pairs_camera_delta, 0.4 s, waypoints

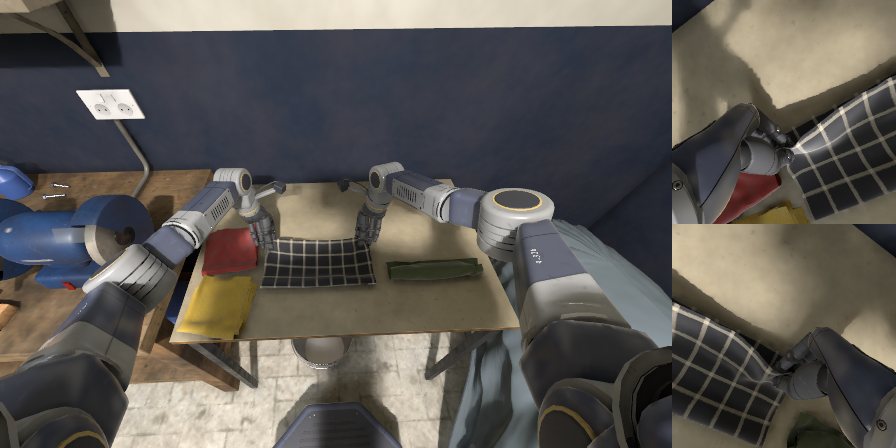R 74 52 811, -15 96 25, -3 -26 96, 0, tips 15 39 125, 25 48 125, 3 48 126, -13 47 121, -28 49 109. L -194 62 806, 20 94 26, 3 26 -97, 0, tips 14 -40 125, 22 -51 126, 2 -47 126, -12 -47 122, -27 -49 110. Base. Head -3 50. Camera 1503, 0 -64 -77

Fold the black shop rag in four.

R: position x=-1 y=+1 z=+11 rotation rx=-2.1 ry=+0.0 rz=+0.0 thumb thumb_x=+3 thumb_y=+23 thumb_z=-9 index index_x=-6 index_y=-12 index_z=-5 middle middle_x=+2 middle_y=-7 middle_z=-4 ring ring_x=+0 ring_y=+0 ring_z=+0 little little_x=+0 little_y=+1 little_z=+0 | L: position x=-1 y=+1 z=+12 rotation rx=-1.9 ry=+0.1 rz=-0.1 thumb thumb_x=+3 thumb_y=-24 thumb_z=-10 index index_x=-2 index_y=+14 index_z=-6 middle middle_x=+2 middle_y=+7 middle_z=-4 ring ring_x=+0 ring_y=+0 ring_z=+0 little little_x=+0 little_y=+0 little_z=+0 | base forward=+0 left=+0 turn_left=+0.0
